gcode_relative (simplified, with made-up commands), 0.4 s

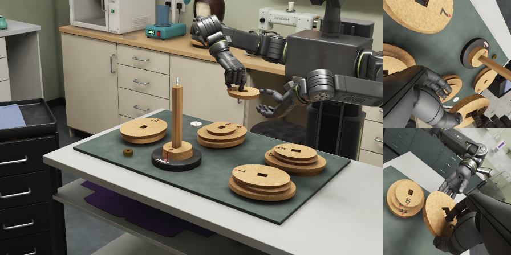R 563 -86 1111, 1 4 -100, 17 98 4, 15, tips 13 20 104, 14 58 105, 5 38 53, -9 36 47, -18 35 42. L 579 18 1100, -18 -98 6, -7 8 99, 36, tips 13 -15 105, 18 -64 106, 3 -62 106, -11 -64 102, -23 -67 92. Base. Camera 1923 733 1591, -76 -54 -36, -59 81 2

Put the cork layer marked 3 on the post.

T1 G91 G1 X0.0 Y0.0 Z0.0 A0.0 B0.0 C0.0 S0.5
T2 G91 G1 X-6.0 Y-25.5 Z1.6 A-0.7 B-0.2 C0.0 S19.8
T2 M100 (thumb) 0.1 -6.8 -0.9
T2 M100 (index) 0.0 10.4 -0.9
T2 M100 (middle) 0.0 8.2 -1.0
T2 M100 (ring) 0.0 7.5 0.1
T2 M100 (little) 0.0 4.2 0.0
